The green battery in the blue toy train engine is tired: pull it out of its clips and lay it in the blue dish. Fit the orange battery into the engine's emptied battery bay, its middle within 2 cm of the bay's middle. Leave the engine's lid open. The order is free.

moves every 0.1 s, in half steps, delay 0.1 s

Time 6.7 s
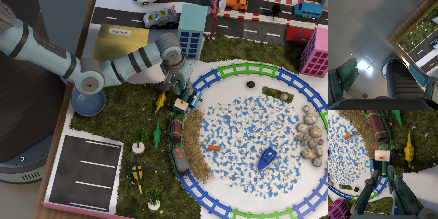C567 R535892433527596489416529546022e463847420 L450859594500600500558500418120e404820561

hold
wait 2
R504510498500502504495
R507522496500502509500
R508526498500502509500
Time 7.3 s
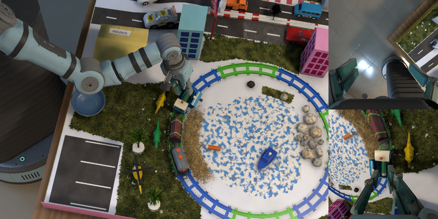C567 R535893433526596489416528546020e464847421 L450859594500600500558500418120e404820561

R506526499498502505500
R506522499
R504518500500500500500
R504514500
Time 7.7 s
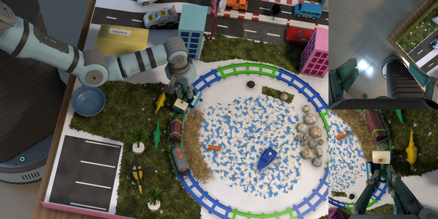C567 R536899433521597488415524547017e466845425 L450859594500600500558500418120e404821561

R502510499
R499508498
hold
hold
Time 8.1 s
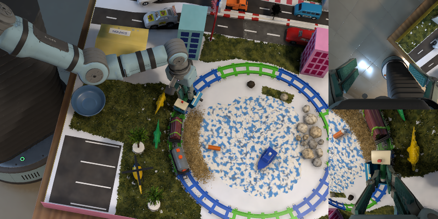C567 R537901433521597488415524547017e466844426 L450859594500600500558500418120e404820561

hold
R497506499
R496506500
R495504503
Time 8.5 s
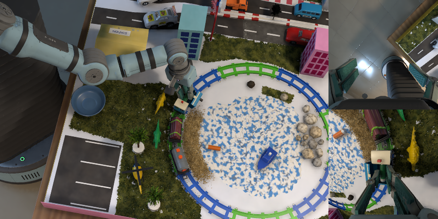C567 R537901433521597488415524547016e466845426 L450859594500600500558500418120e404820561

R495500503
hold
hold
hold
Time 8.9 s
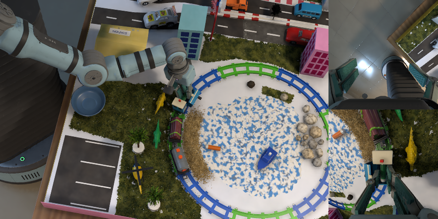C567 R536900433521597488415524547017e465846426 L450859594500600500558500418120e404820561

R500502500500500500492
R500502500500500500492
R500502500500500500484
hold
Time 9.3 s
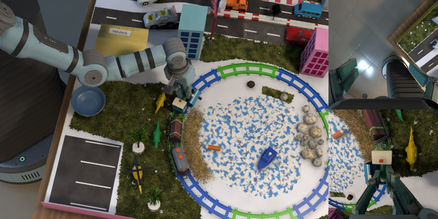C567 R536901433521597488415524547013e465846426 L450859594500600500558500418120e404820561

hold
hold
R499502498499500494500
R499504498498500487500
R499504498496500479500
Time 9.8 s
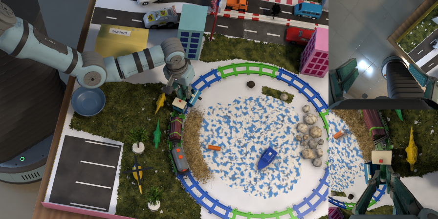C567 R536901433524596487416527547013e464847425 L450859594500600500558500418120e404820561

R499502498497502472500
R499502498499502471500
R501502497501502470500
R501502497501502468500
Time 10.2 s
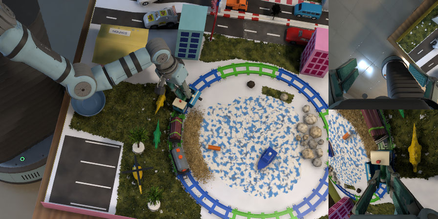C567 R535900433543589485424544547013e457854419 L450859594500600500558500418120e404820561

R499502498502504470500
R499504498502504477500
R500504500502502481500
hold
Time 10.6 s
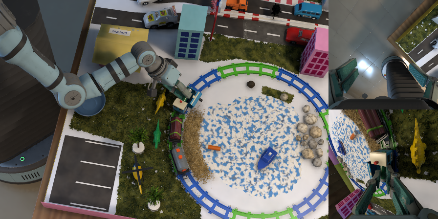C567 R535900433559579484435559549012e449859414 L450859594500600500558500418120e404820561

hold
hold
hold
R500496500
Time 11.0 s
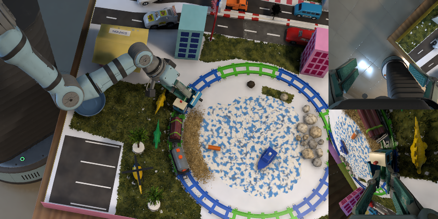C567 R535900433561577484437560549012e447859413 L450859594500600500558500418120e404820561

R498484501
R500464504
R498448510
R480432513496504497500
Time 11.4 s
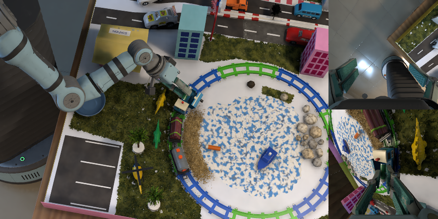C567 R535895434561577484437560549012e448859412 L450859594500600500558500418120e404820561

R454428512491506496500
R420446505486510494500
R394476496483514493500
R384502485487518496500
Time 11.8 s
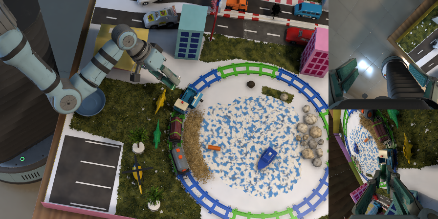C567 R522882435564573477442566548013e445860410 L450859594500600500558500418120e404820561

R380518476491520500500
R382526475493518504500
R378526477496516505500
R379520479496514506500
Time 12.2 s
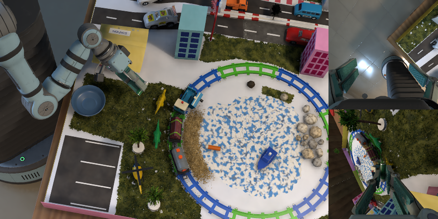C567 R496885431562571466448569550012e427868409 L450859594500600500558500418120e404820561

R375518481495512507500
R381526487493512508500
R387540490494512510500
R414556495496510513500
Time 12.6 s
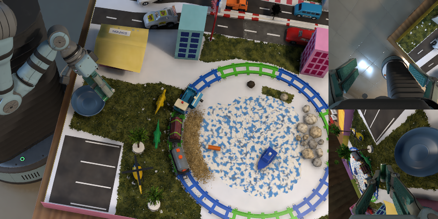C567 R470890428556572459449568552012e399872414 L450859594500600500558500418120e404820561

R436568499497508515500
R462562501499506512500
R476550501500504509500
R487526502501502506500
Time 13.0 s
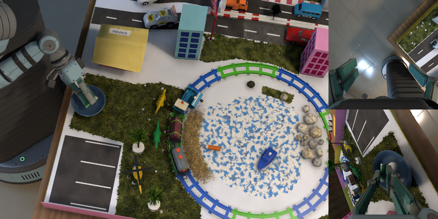C567 R458903427547576455446566553012e382870421 L450859594500600500558500418120e404820561

R494506501
R498500501
hold
R500500500500500500510
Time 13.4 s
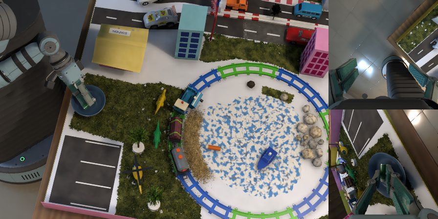C567 R457905428545577455445564554012e381869422 L450859594500600500558500418120e404820561

R500500500500500500509
hold
hold
hold
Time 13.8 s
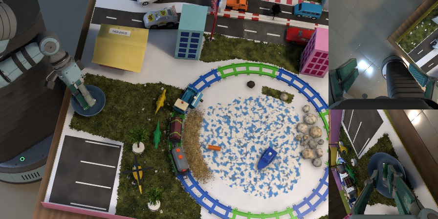C567 R457905428545577455445564554022e381869422 L450859594500600500558500418120e404820561

hold
hold
hold
hold
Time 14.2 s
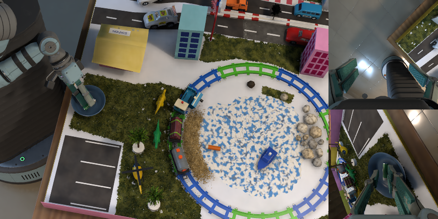C567 R457905428545577455445564554022e381869422 L450859594500600500558500418120e404820561

R504470500496496502500
R515440499490486503500
R546428494478468509500
R579430487463452515500
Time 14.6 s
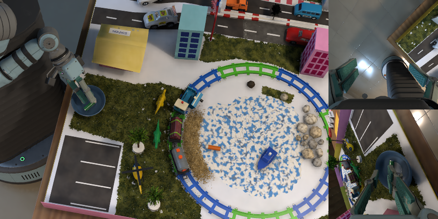C567 R459897428547576455440565546022e382870423 L450859594500600500558500418120e404820561

R606448484454442524500
R619474482451442532500
R623490482454444537500
R622498485455444539500
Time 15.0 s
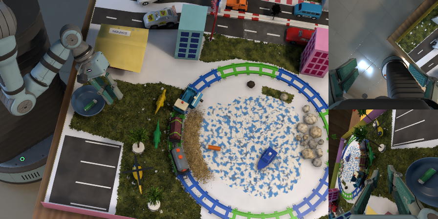C567 R483888424552570451418558495022e410872414 L450859594500600500558500418120e404821561

R621500478457442540500
R618500471461440538500
R614500460465440536500
R612498452467440537500
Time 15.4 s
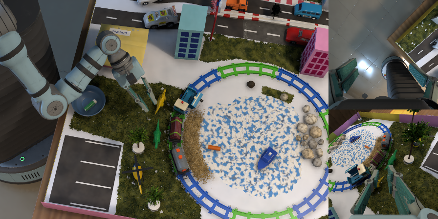C567 R509889418551570451419522446022e435865408 L450859594500600500558500418120e404821561

R607496445470440533500
R606498439473438530500
R602504436473438527500
R599510438474438524500
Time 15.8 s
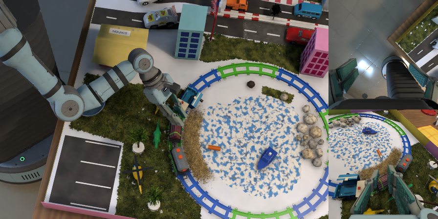C567 R533890406552573457448487416022e449853402 L450859594500600500558500418120e404821561

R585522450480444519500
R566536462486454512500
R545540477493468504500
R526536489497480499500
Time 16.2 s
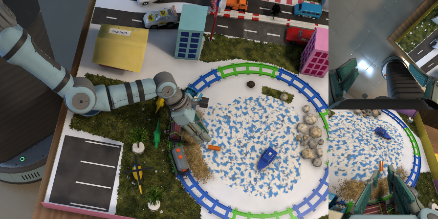C567 R550896395555577466484470406022e458846405 L450859594500600500558500418120e404821561

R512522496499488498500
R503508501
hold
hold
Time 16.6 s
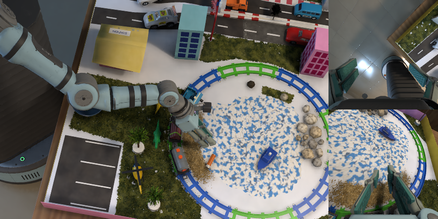C567 R552900394557576470491469405022e460845407 L450859594500600500558500418120e404820561

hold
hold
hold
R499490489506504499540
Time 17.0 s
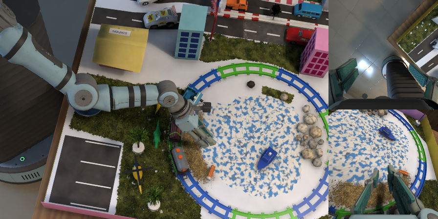C567 R552900395558576470491470405022e460846407 L450859594500600500558500418120e404820561

R501478475512510496500
R501468463516514496500
R500464455520518494500
R500460453522520495500
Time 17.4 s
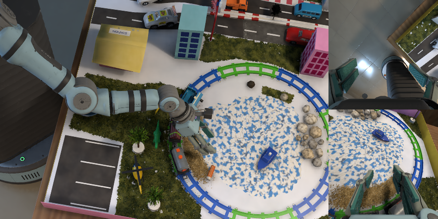C567 R552895389557577473483479404059e460843403 L450859594500600500558500418120e404820561

R500460453522518495500
R501464459518516495500
R502470465514514497500
R502476472513512498500
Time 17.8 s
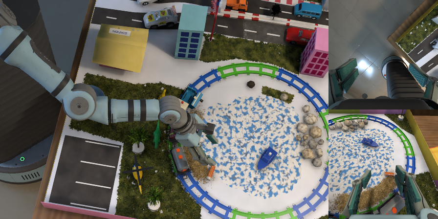C567 R553887379557579477469494405062e460836396 L450859594500600500558500418120e404820561

R499484480508508498500
R499490489504504498500
hold
hold
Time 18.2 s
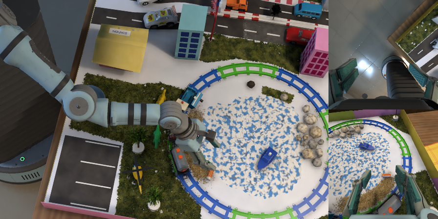C567 R553884376556580479465500406062e460833394 L450859594500600500558500418120e404820561

hold
R500500500
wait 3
R500510500e500510500 L498510501e500510500
R500526500e500526500 L498526501e500528500
R500542500e501540502 L500542500e500542500
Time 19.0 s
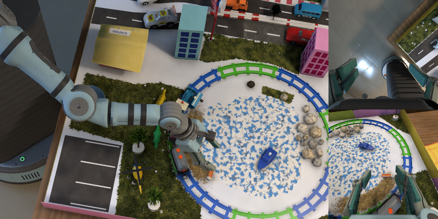C567 R553886376557580479465500406062e461833394 L450861594500600500558500418120e404821561

R500550500e502546504 L500550500e500546500
R501546502e502544504 L500546500e500544500
R498542501e501542502 L500542500e500542500
R497534499e499538498 L500534500e500538500
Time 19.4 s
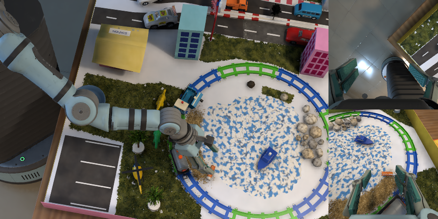C567 R553896376556580479465500406062e461843395 L450871594500600500558500418120e403831561

R499524498e499534494 L497526499e503532501
hold
L500500500
hold
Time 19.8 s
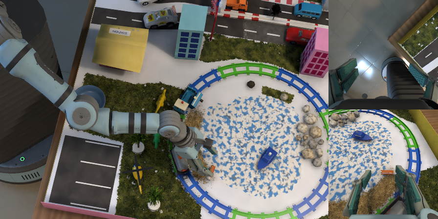C567 R553900376556580478465500406062e461849394 L450875594500600500558500418120e404837561

R498502501
hold
R498502496
R498504483499502498500
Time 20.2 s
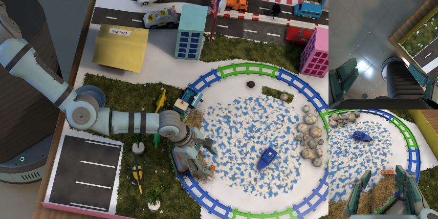C567 R553900376557580479465500406062e461849394 L450875594500600500558500418120e404837561

R501512475499504498500
R503524480
R505532488
R506528495499502498500
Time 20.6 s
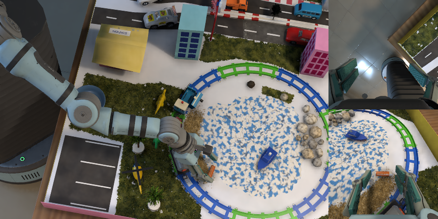C567 R553904371557579478463500407062e462849395 L450875594500600500558500418120e404837561

R504520498
hold
hold
hold
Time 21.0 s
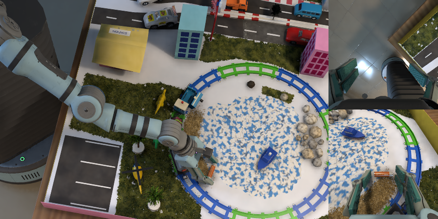C567 R554907371557579477463500407062e464849399 L450875594500600500558500418120e404837561

R500504500500500500481
hold
hold
hold
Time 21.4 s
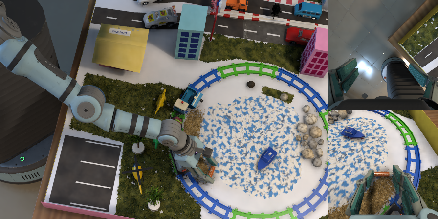C567 R554907371557579476463500407048e464849399 L450875594500600500558500418120e404837561

hold
R501506502501500502493
hold
hold
R501474502502498499504
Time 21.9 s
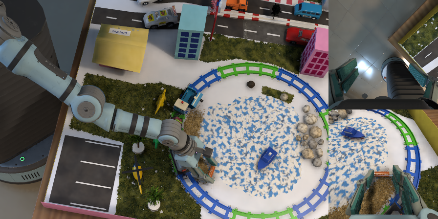C567 R554907371557579476462499407048e464849400 L450875594500600500558500418120e404837561

R497444504499500498500
R480424513493502499500
R459418525486504498500
R441428546485504497500
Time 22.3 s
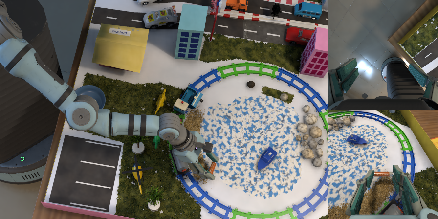C567 R552897372558577473461497408048e459848391 L450875594500600500558500418120e404837561

R427446569487504496500
R420470586493504499500
R419490596500502500500
R419504593505500502500
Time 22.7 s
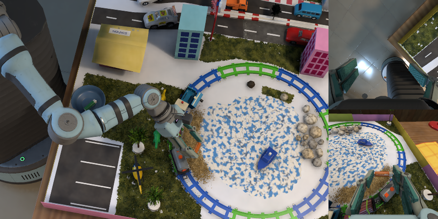C567 R538885386561570463458489410048e452833377 L450875594500600500558500418120e404837561

R414510587507500501500
R409514580509500500500
R405518573512498501500
R404526567513498503500
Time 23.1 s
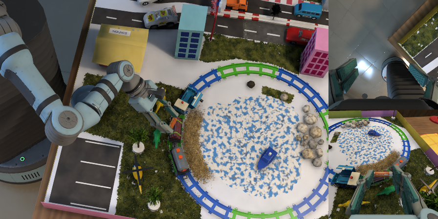C567 R519886405563570466458494410048e451832376 L450875594500600500558500418120e404837561

R407538563511498503500
R425552556510500506500
R448566543507502510500
R470568529505500511500
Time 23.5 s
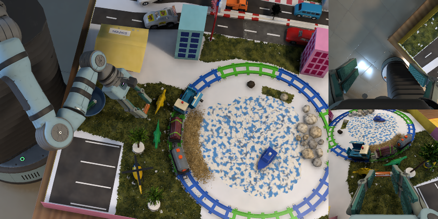C567 R500894418562574473459500409042e440855379 L450875594500600500558500418120e404837561

R487544514504500507500
R496516505
hold
hold
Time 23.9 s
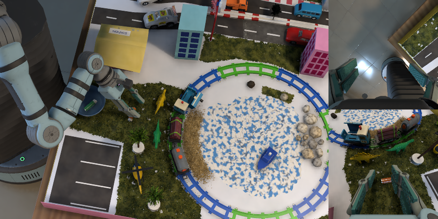C567 R496904422557578474458500409042e433868386 L450875594500600500558500418120e404837561

hold
R500494500 L500494500
R500480500e500482500 L500480500e500482500
R500466500e497468504 L500466500e500464500
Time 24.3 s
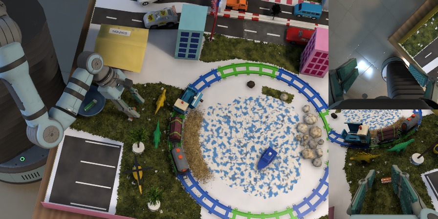C567 R496903422557578474459501409042e433867386 L450875594500600500558500418120e404837561

R499460498e495460503 L500460500e500458500
R499468498e496466502 L497468499e500466500
R500482500 L500482500
hold
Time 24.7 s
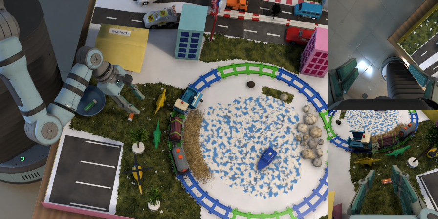C567 R496896422557578474459500409042e433860386 L450867594500600500558500418120e404829561

L500502500
R500500500
hold
R498498501500500500480
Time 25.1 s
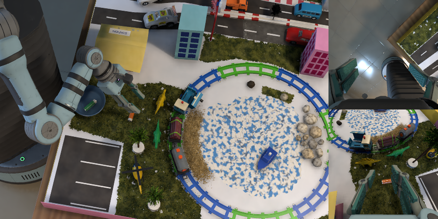C567 R496895422557578474459501409042e433859386 L450867594500600500558500418120e404828561

R496500500508512498500
R492504497522526495500
R488508495538542494500
R486508494546554494500
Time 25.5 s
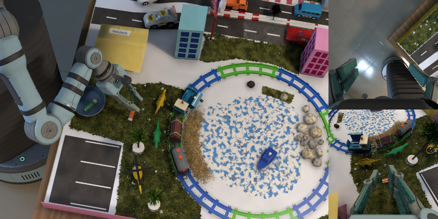C567 R495895422556579475450508414022e433858385 L450867594500600500558500418120e404828561

R484508495550562492500
R482510496551566494500 L500498500
R481510494552566496500
R482508496548566498500
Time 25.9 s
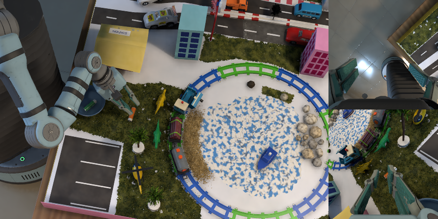C567 R492897421551584481421538452022e436848378 L450867594500600500558500418120e404828561

R484508495543562500500
R485508497538556501500
R487506497530544501500
R490504498523534502500
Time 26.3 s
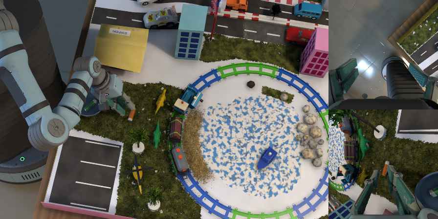C567 R488899420546588487412547505022e442833373 L450867594500600500558500418120e404828561

R495502498514520502500
R498500501505508502500
hold
hold
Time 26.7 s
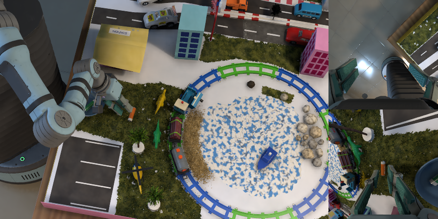C567 R487900420544589489414545525022e446825373 L450867594500600500558500418120e404828561

hold
hold
hold
R504504498501500506500
R510508497503500514500
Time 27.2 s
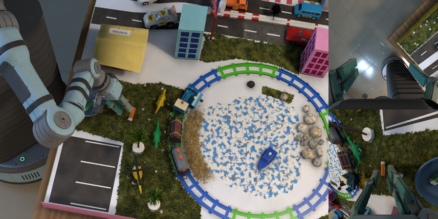C567 R487900420543590489414544525022e446825373 L450867594500600500558500418120e404828561

R514512497503500519500
R519516497504498521500
R515522499504498516500
R511526499503500510500
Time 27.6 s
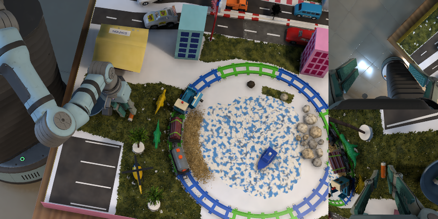C567 R491903419530595492408531525022e446827374 L450867594500600500558500418120e404828561

R506524499
R504518500
hold
R500502500
